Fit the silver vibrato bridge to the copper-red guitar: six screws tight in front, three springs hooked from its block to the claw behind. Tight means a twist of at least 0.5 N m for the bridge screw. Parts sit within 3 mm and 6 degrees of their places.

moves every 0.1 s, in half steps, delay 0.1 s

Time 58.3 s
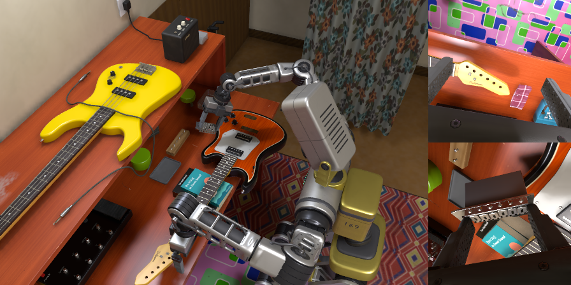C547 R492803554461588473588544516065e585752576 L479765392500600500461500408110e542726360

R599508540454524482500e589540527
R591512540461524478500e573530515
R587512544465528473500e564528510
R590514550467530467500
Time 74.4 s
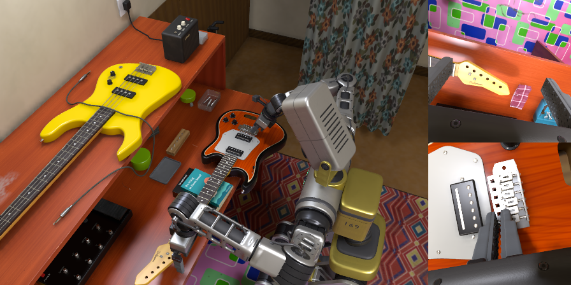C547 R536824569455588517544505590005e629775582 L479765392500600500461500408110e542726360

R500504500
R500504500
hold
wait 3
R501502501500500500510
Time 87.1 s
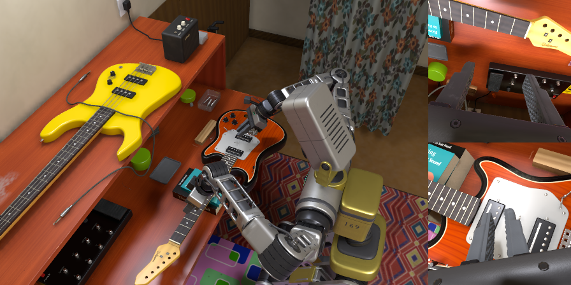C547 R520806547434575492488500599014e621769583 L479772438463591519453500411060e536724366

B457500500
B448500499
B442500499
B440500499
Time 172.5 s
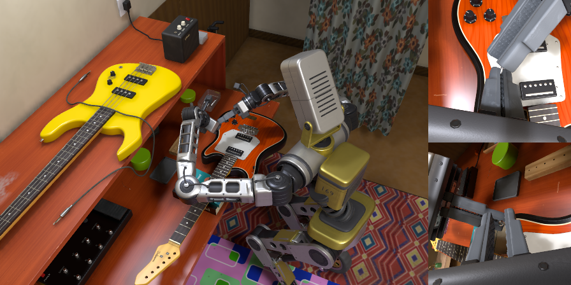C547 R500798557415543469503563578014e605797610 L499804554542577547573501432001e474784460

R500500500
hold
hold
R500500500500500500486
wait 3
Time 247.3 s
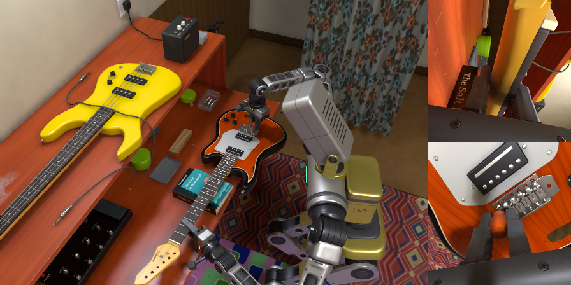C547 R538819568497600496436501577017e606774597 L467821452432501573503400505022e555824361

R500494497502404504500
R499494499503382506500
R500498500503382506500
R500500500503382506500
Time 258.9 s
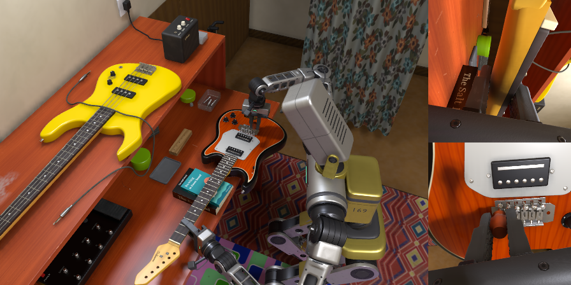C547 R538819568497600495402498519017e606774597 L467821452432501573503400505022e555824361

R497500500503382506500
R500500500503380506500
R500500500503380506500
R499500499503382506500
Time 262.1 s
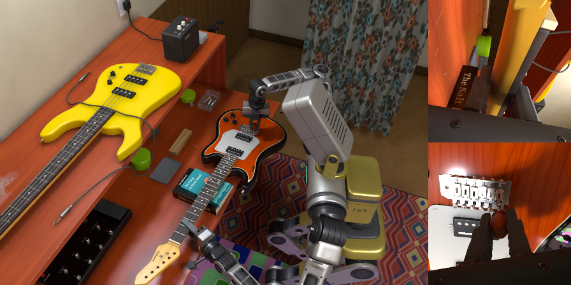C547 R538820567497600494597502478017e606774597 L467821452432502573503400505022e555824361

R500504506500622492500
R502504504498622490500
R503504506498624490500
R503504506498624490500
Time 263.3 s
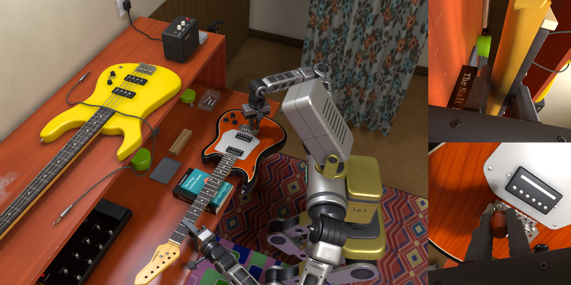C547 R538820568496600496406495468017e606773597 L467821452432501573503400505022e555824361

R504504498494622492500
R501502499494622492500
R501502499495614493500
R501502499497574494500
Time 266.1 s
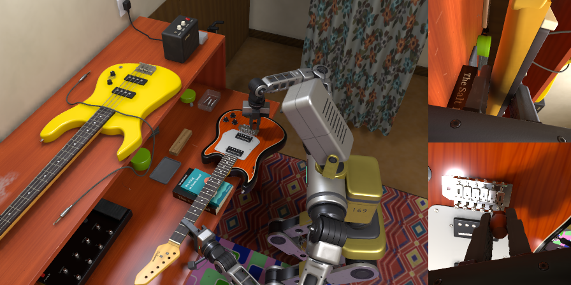C547 R538820568498600495600502492017e606775598 L467821452432501573503400505022e555824361

R500500500503382506500
R497500500503382506500
R497500500503382506500
R499500499503382506500
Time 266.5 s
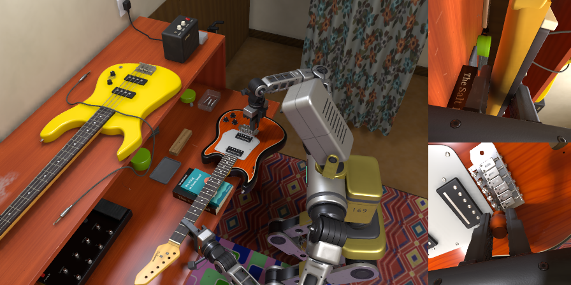C547 R538820568498600495560505580017e605775598 L467821452432501573503400505022e555824361

R500504497503380506500
R500506497502396504500
R500506500500480500500
R499506501497568497500
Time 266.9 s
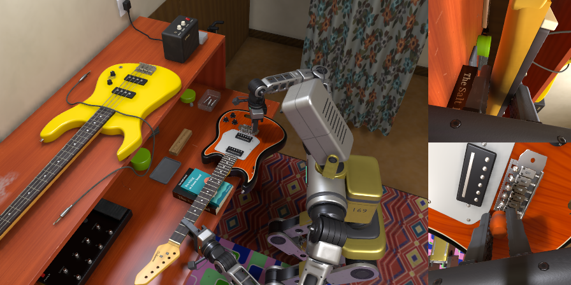C547 R538820568498600495490505599017e605776598 L467821452432501573503400505022e555824361

R499506501498610496500
R499506501498620493500
R500506503498622493500
R500506503498622493500
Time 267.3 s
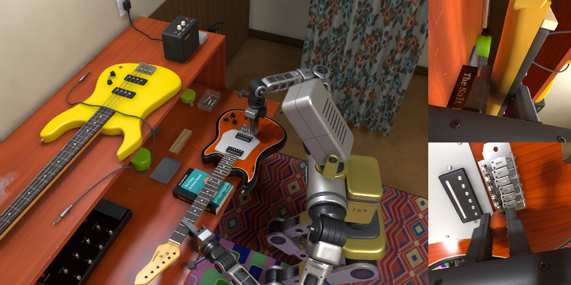C547 R538821568497600494560506580017e605775598 L467821452432501573503400505022e555824361

R500506503498622493500
R500506503498622493500
R502506504500620492500
R502506504500620492500
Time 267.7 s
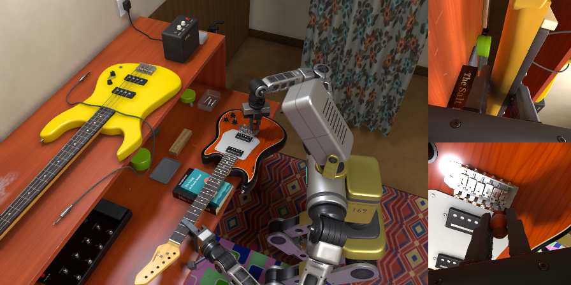C547 R538821568497600494599504515017e606774597 L467821452432501573503400505022e555824361

R503506503500622492500
R503506503498622490500
R503506503498622490500
R503506503498622490500
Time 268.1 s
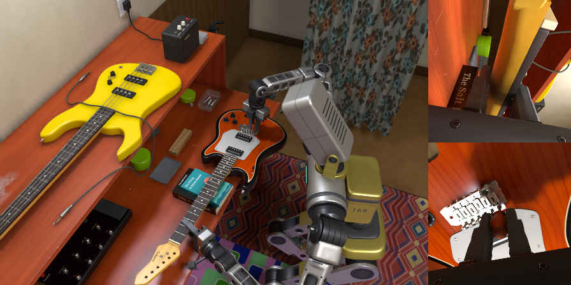C547 R538821568496600494568499427017e607773597 L467821452432502573503400505022e555824361

R504506501498622490500
R504506501497622489500
R504506501495622490500
R504506501495622490500
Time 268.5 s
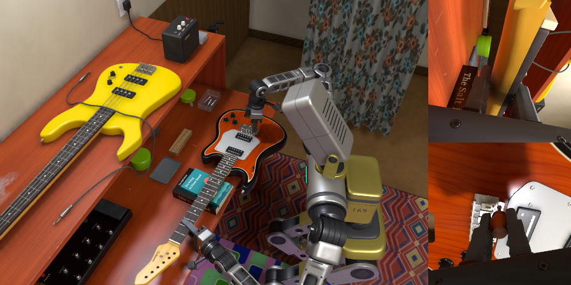C547 R538821568496600495487495401017e607773597 L467821452432502573503400505022e555824361

R503504500495620490500
R503504500495620490500
R503504500495622490500
R501504499494622492500
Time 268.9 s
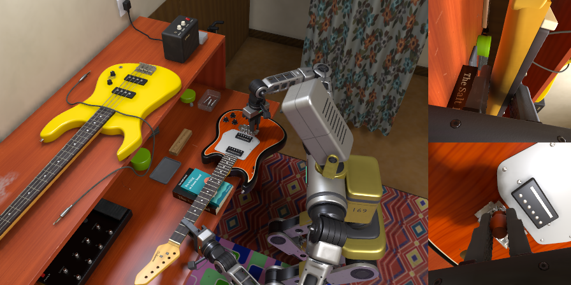C547 R538821568496600496416494447017e606773597 L467821452432501573503400505022e555824361

R501504499494622492500
R501504499494616492500
R501504499495592493500e499508501
R501504499496566496500
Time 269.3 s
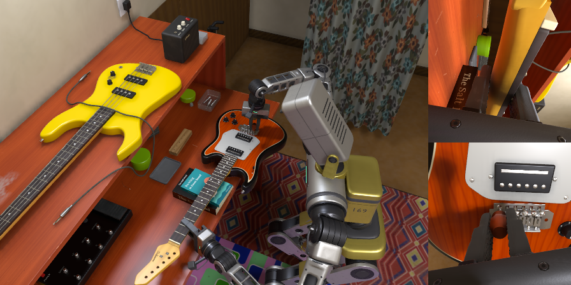C547 R538821568497600496402497519017e606773597 L467821452432501573503400505022e555824361

R501504499496554496500
R501504499497548497500
R501504499497530497500
hold
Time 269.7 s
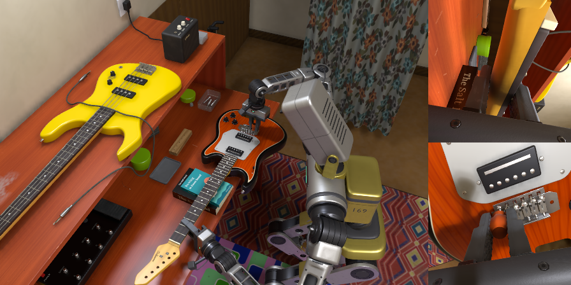C547 R538821568497600496418500557018e606773597 L467821452432501573504400505022e555824361

R500504500
hold
hold
R500504500499518499500
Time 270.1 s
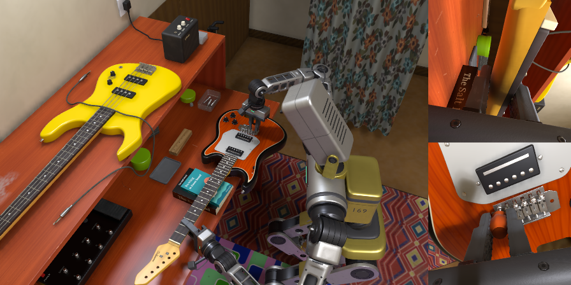C547 R538821568497600495419500558018e606774597 L467821452432501573503400505022e555824361

R500504500500528497500
R500504500498530496500
R500504500497528497500
R500504500499520499500
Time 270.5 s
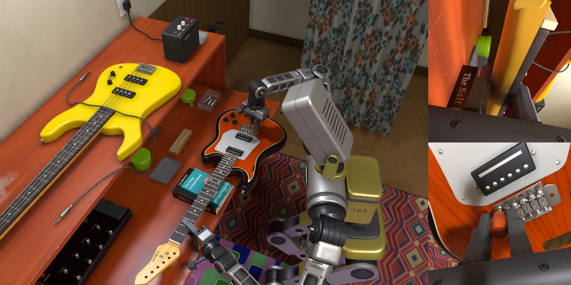C547 R538821568497600495428501569019e605775598 L467821452432501573503400505022e555824361

hold
hold
R500498500
R501492501501500499500
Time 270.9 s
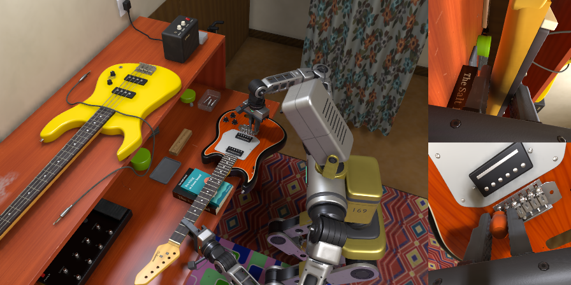C547 R538821568497600495431501572019e606774597 L467821452432501573503400505022e555824361

R500488500501454501500
R501490499502406504500
R501494499503388506500
R500494500503384506500
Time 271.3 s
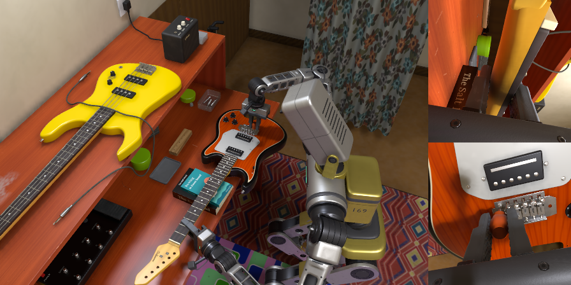C547 R538819568498600495406499535019e605775598 L467821452432501573503400505022e555824361

R500494500503382506500
R500494500502382507500
R501496501503382506500
R501494501503382506500
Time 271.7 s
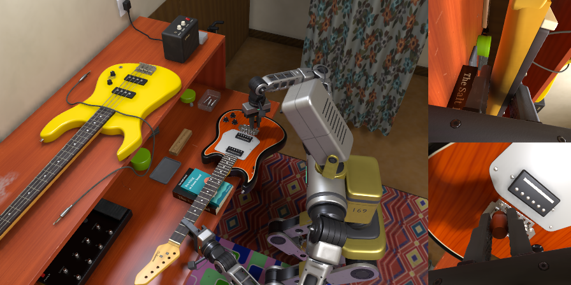C547 R538818568497600495409496460019e605775597 L467821452432501573503400505022e555824361

R500494500503382506500
R499494501503384506500
R497496503502384507500
R497496503502382507500
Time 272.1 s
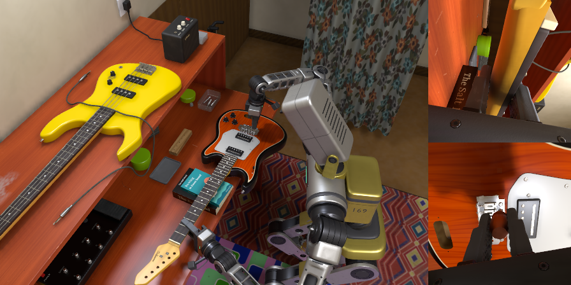C547 R538816568498600495484495401019e605775598 L467821452432501573503400505022e555824361

R496496502503382506500
R496498502503382506500
R494500503503382506500
R494502503503382506500
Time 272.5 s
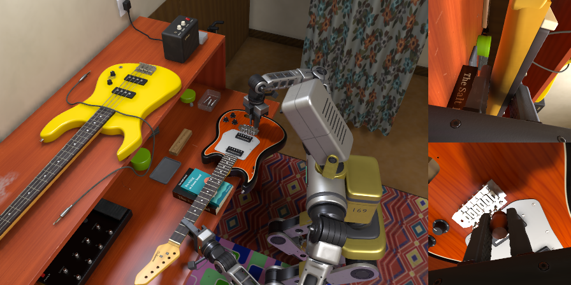C547 R538816569497600495567498426019e604777598 L467821452432501573503400505022e555824361

R496502502503382506500
R496500502503382506500
R496500502503382506500
R494500500503382506500e499504501
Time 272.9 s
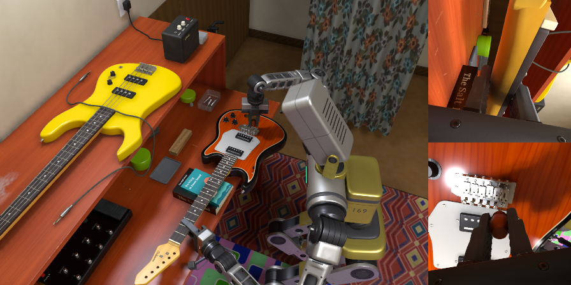C547 R537816569497600495600503505019e603779598 L467821452432501573503400505022e555824361

R494500500503384506500
R494502500503384506500
R496502502503382506500
R497500500503382506500
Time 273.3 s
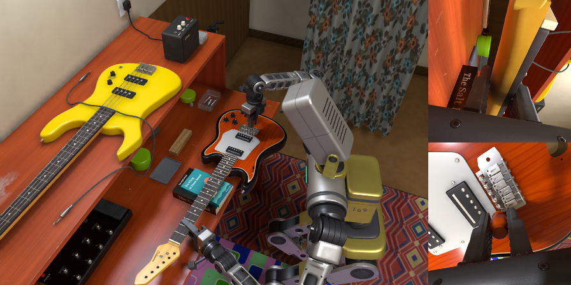C547 R536816570497600495559505580019e601781598 L467821452432501573503400505022e555824361

R497500500503382506500
R499500499503390506500
R500500500502432504500
R500500500500476500500
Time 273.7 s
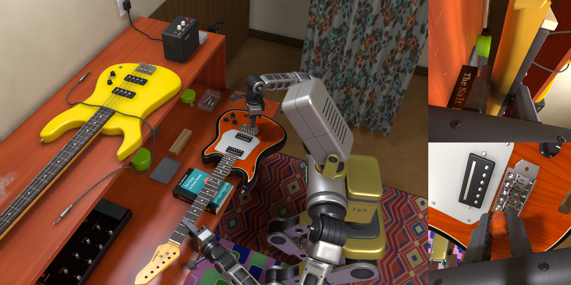C547 R535816570497600495481504598019e601782598 L467821452432501573503400505022e555824361

hold
hold
hold
R500502500
R500506500501500501500
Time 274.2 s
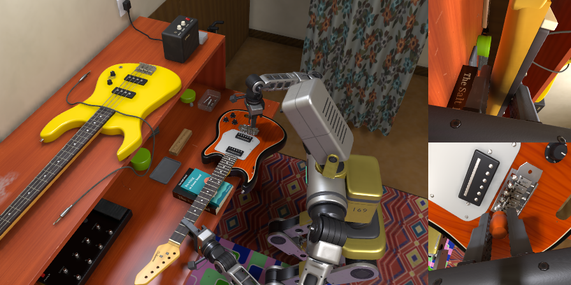C547 R535816570498600495477504597019e600783598 L467821452432501573503400505022e555824361

R499508499
R499508499500508500500
R500508500497548497500
R500508500497594494500
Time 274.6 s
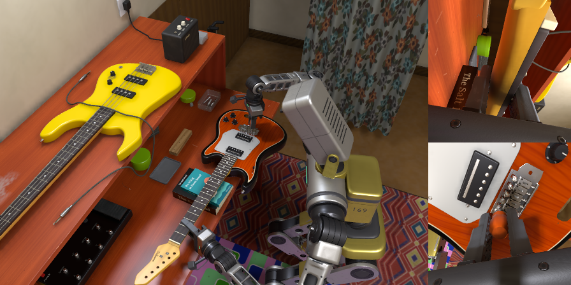C547 R535817570497600496479504598019e601781598 L467821452432501573503400505022e555824361

R500508500495618493500
R500508500495624493500
R500508500498624493500
R500508500497622494500
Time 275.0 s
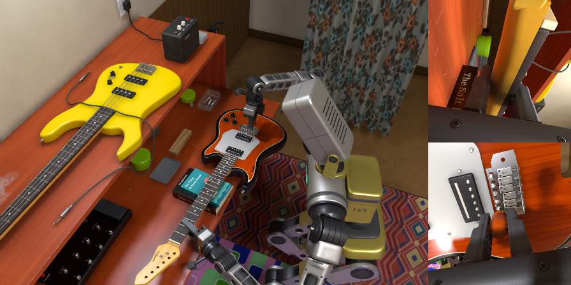C547 R535817570497600495553506585019e602780598 L467821452432501573503400505022e555824361

R501508501497624494500
R501508501497624492500
R500508500497624492500
R501508501498624493500
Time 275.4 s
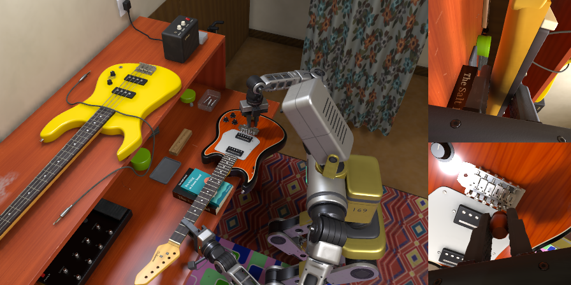C547 R535817570497600495599504511019e603779598 L467821452432501573503400505022e555824361

R501508501498622493500
R501508501497622492500
R501508501497624492500
R501508501497624492500
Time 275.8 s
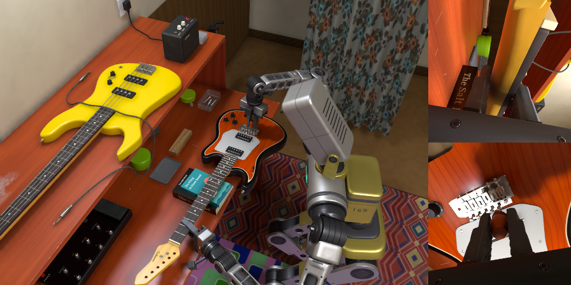C547 R535817569496600495571499430019e603778598 L467821452432501573503400505022e555824361

R501508501497624492500
R501508501497624492500
R501508501497624492500
R501508501497624492500
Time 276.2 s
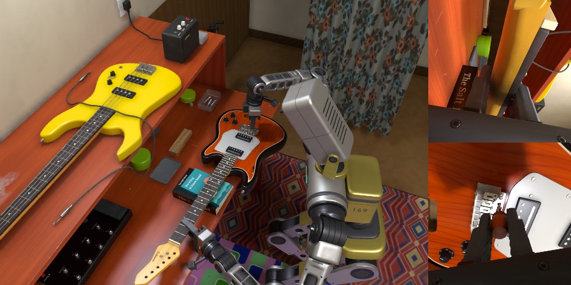C547 R535818569496600495501495400019e603778598 L467821452432501573503400505022e555824361

R501508501495624490500
R501508501495622490500
R501508501497622492500
R500508500497624492500
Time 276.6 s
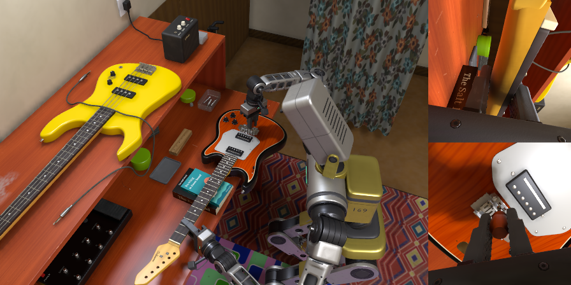C547 R535818569496600495416494446019e603779598 L467821452432501573503400505022e555824361

R500508500495624490500
R501508501494624492500
R501508501495624493500
R500508500495614493500
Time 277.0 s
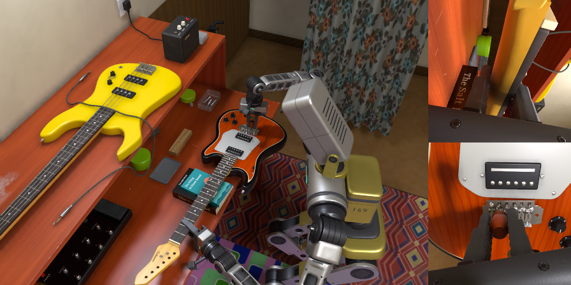C547 R535818569496600495405498533019e602780598 L467821452432501573503400505022e555824361

R500508500497574494500
hold
hold
hold
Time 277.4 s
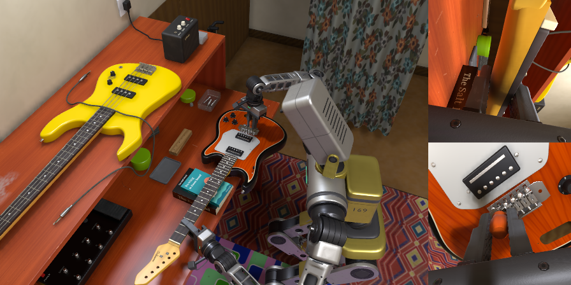C547 R535818569497600496435501576019e602780598 L467821452432501573503400505022e555824361

R501506499500476500500
R501504499501446501500
R501498499501416501500
R501494499502396504500
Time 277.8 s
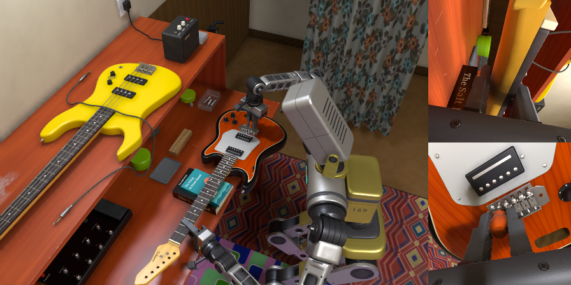C547 R535818570497600496422500563018e602780598 L467821452432501573503400505022e555824361

R500494500503386506500
R500498500503386506500
R500500500503386506500
R500500500503386506500
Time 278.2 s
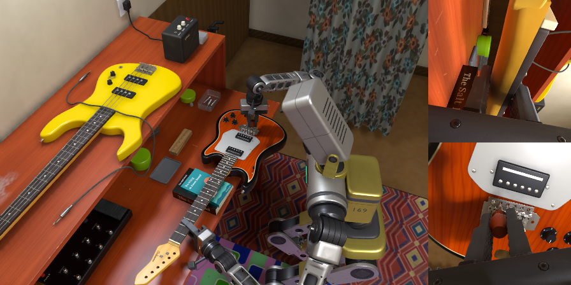C547 R536817569497600495400497497017e602781598 L467821452432501573503400505022e555824361

R500500500503386506500
R500500500503388506500
R500500500503388506500
R499500501503386506500
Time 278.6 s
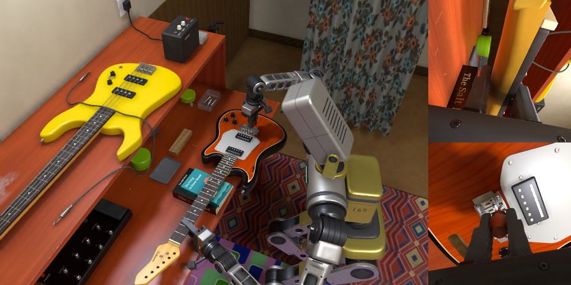C547 R536817569497600495437495422017e602780598 L467821452432501573503400505022e555824361

R499500501503386506500
R499500501503386506500
R500500500503386506500
R500500500503386506500
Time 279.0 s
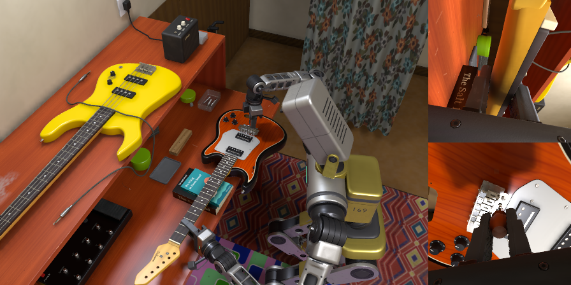C547 R536817570497600496528497404017e602780598 L467821452432501573503400505022e555824361

R499500501503386506500
R497500500503386506500
R497500500502386504500
R499500499502386504500
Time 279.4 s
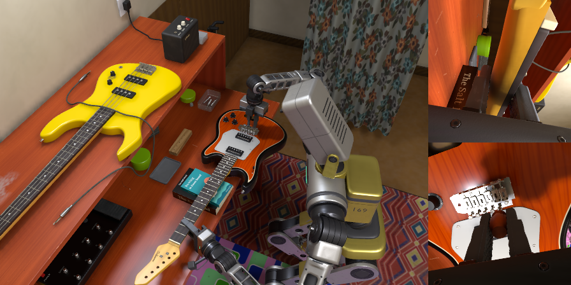C547 R536817570497600496591501459017e602780598 L467821452432501573503400505022e555824361

R500500500503388506500
R500502500503386506500
R499500499503386506500
R499500499503386506500
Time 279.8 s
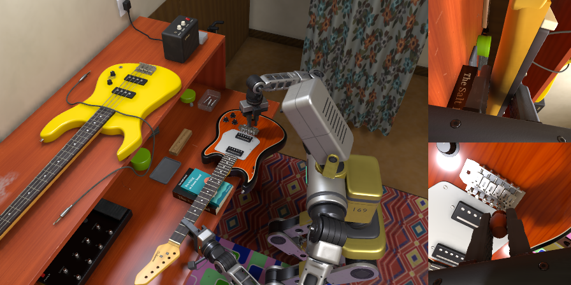C547 R536817570497600495595504532017e602781598 L467821452432501573503400505022e555824361

R499500499503386506500
R500502500503386506500
R500504500503388506500
R499506499503404506500
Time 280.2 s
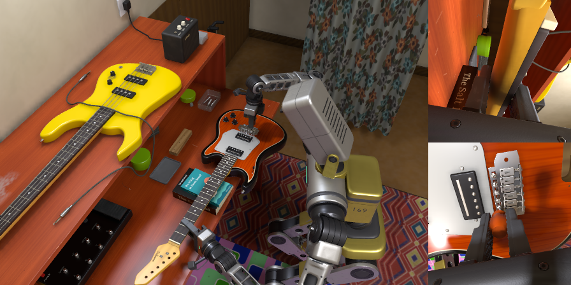C547 R535817570497600495527506596017e601781598 L467821452432501573503400505022e555824361

R499506499501484501500
R500506500498570496500
R500504500497610494500
R500504500497622492500
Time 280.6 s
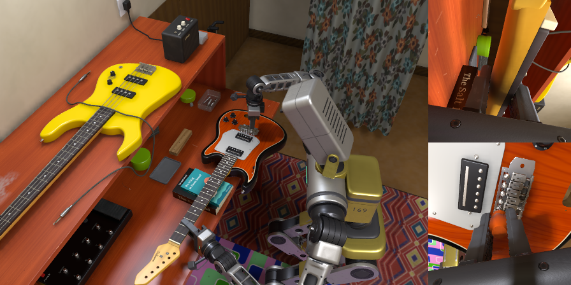C547 R535818570497600495512505599017e602781598 L467821452432501573503400505022e555824361

R500504500497624492500
R501504501497624494500
R501504501498624493500
R501504501497624492500
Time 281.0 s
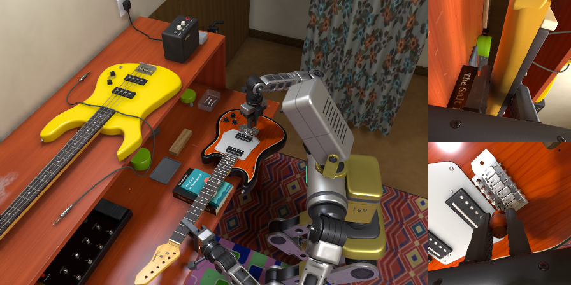C547 R535818570496600495584506553017e603779598 L467821452432501573503400505022e555824361

R501504501497624492500
R501504501498624493500
R501504501497624492500
R501504501497624492500
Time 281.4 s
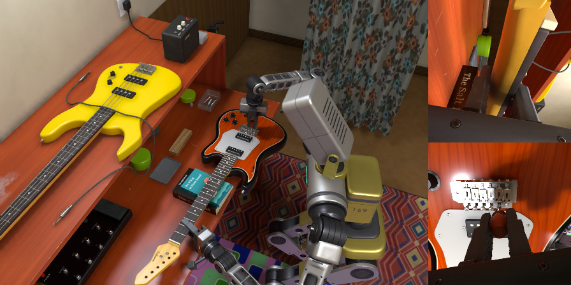C547 R535818569497600495598502478017e603779598 L467821452432502573503400505022e555824361

R501504501497624492500
R501504501497624492500
R501504501497622492500
R501504501497622492500
